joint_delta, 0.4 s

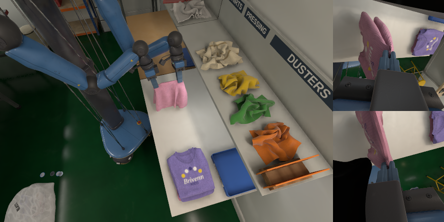R joints -55 20 103 -16 -113 -4, 400 151 301, 30 -1 -95, 74 -63 24, 5. L joints 15 7 120 18 -112 45, 488 263 299, 31 -21 -93, 72 -58 37, 4. Torso joints 834. Base. Camera 818 -272 1002, -33 40 -86, 80 60 -3

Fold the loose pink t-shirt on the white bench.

R500500500500500500495 L500500500500500500501 B548459500
